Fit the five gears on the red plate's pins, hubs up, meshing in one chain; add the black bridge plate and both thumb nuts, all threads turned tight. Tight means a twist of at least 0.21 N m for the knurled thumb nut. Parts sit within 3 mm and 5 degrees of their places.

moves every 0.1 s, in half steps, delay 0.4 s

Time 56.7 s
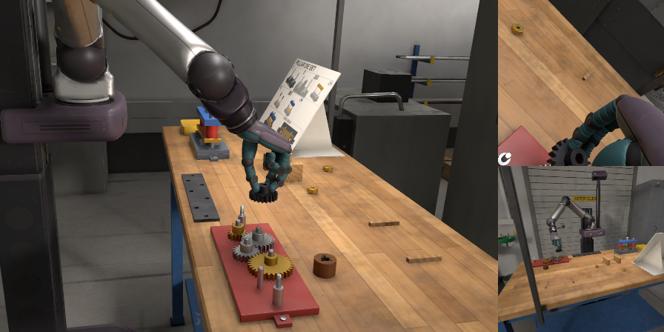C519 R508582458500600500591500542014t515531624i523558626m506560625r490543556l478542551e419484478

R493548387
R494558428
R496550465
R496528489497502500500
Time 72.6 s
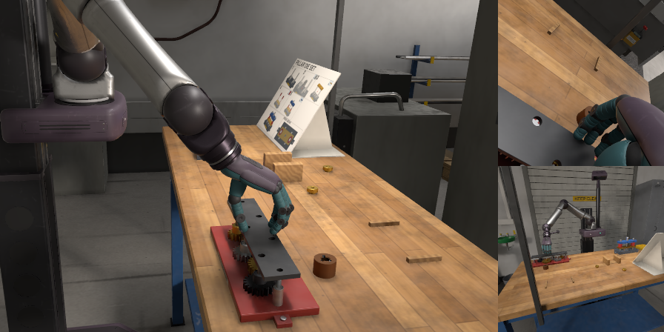C519 R505593444503600499598497518039t513523624i521575625m505579626r488570622l472573609e418489474

R499508502
R499508502
R499510502
R499510502
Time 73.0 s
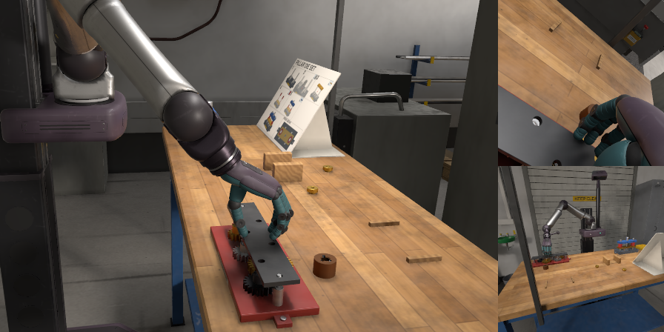C519 R505596444503600499598497518039t513523624i521575625m505579626r488570622l472573609e419491474

R499510502
hold
hold
hold
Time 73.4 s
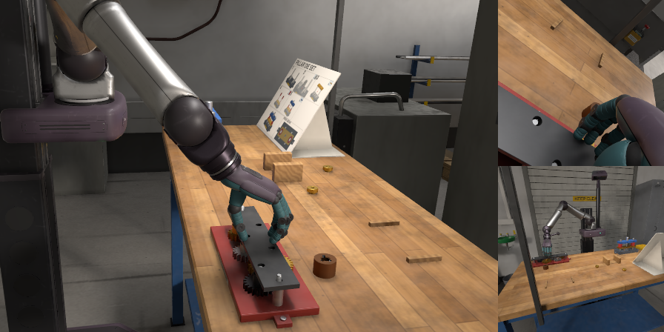C519 R505598444503600499598497518039t513523624i521575625m505579626r488570622l472573609e419492473

R499502502t505533488i499483496m500487497r500502500l500501501
Rt503516496i499493499m500494498r500507500l501504501
R499498502t502494500i499505500m499503499r500512500l500512500
R499494502t502486500i500509500m499506499r500512500l501510500
R499472502t502483501i500510500m499506500
R497448503500500503500t501485500i500506500m500504500l500504500
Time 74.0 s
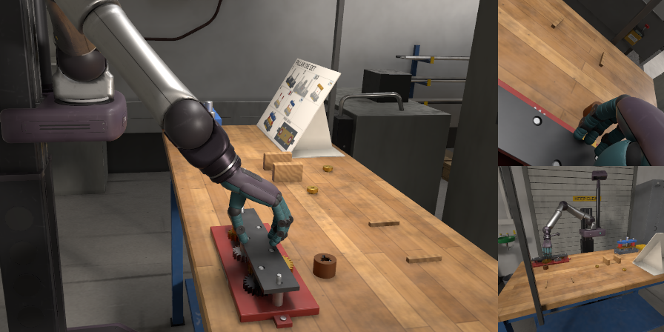C519 R506598444503600499598497518039t513523624i521575625m505579626r488571622l472574609e419492473

R497434503502500504500t500496500i500501500m500501500
R500436503500500506500
R499458502502500504500t499502500
R499478502
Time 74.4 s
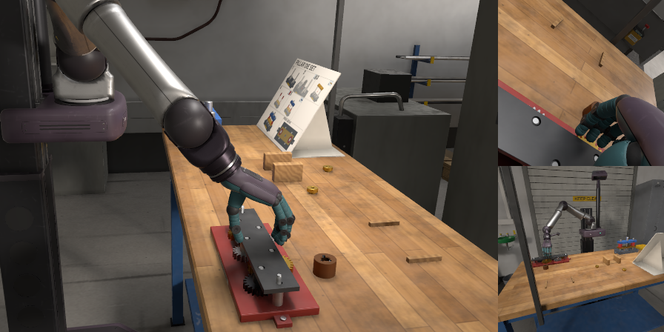C519 R506596444503600499598497518059t515510625i521584625m504584625r488584622l473585610e419490474

R499492502t500501500
hold
hold
hold
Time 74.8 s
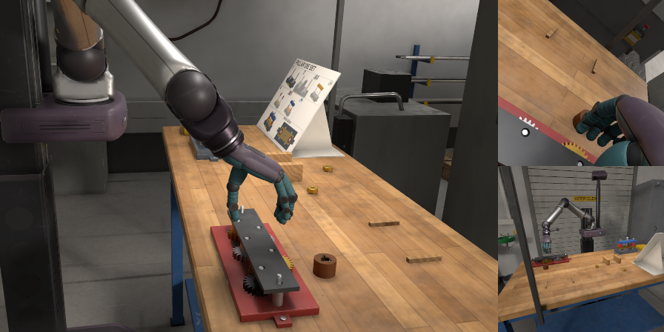C519 R505587444501600500598499518061t515508624i521584625m504585625r488584622l472587610e419485478

Ri500501500m500499500
Rt500495501i499506501m500489498r500494498l500499500
Rt500488501i497514501m501467479r500476489l502482499
Rt500482499i495517499m502462461r502458467l506458485
Rt500484498i495514497m502474456r502464453l506455462
Rr502483460l504474453
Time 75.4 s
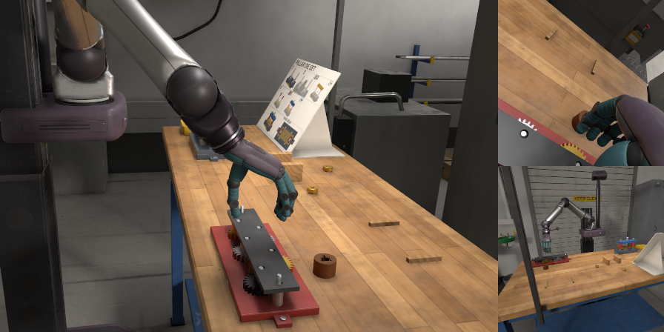C519 R506586444500600500598500518061t515509624i521584625m504585625r488584622l472587610e420485478

Rr501497478l500493468
Rm500500496l500502488
Rl500501497
R502492513t500516502i500489502r500500498l501501498
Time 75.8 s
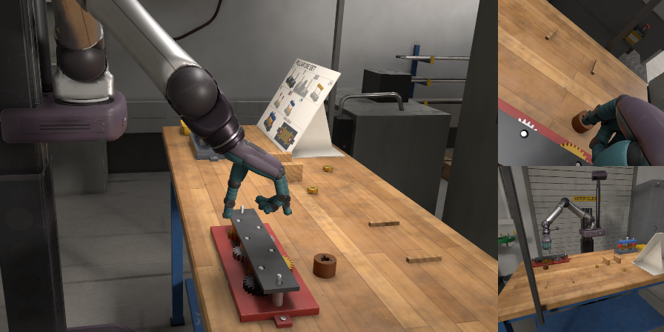C519 R505586444500600500598500518067t515492624i516603625m506545588r489543590l478545594e420485478

R512482535
R526476568t500514501i500487501
R539480598t500509500i500489500
R546486620t500509500i500490500
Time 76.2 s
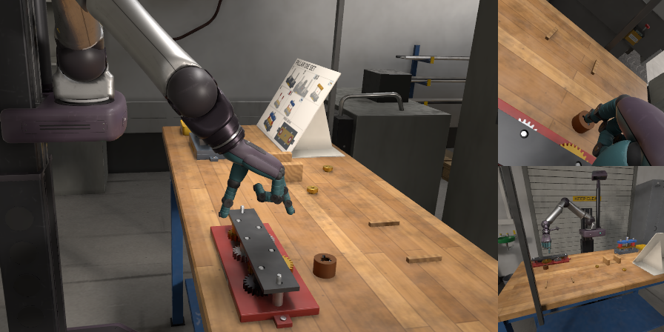C519 R506586444500600500598500518072t515488623i515606624m506544575r490540568l478539562e420485478

R551492633500498500500t500510500i500489500
R551496636t500504500i500497500m500500499l500500499
R553498637t501516498i501485499m500500497r500500498l500500498
R553498637500498500500t500501500i500498500m500499500r500501500l500499500
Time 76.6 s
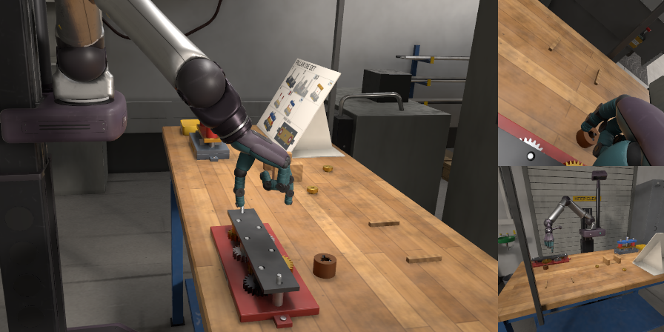C519 R510583456501600500598499518044t515507625i515588626m506544575r490540566l479539560e422478484

R553498637t500504499i500492499
R553498637500498500500t499494500i499504500m500500502r500500501l500500501
R553498637t500497500i500503500
R553498637500498500500
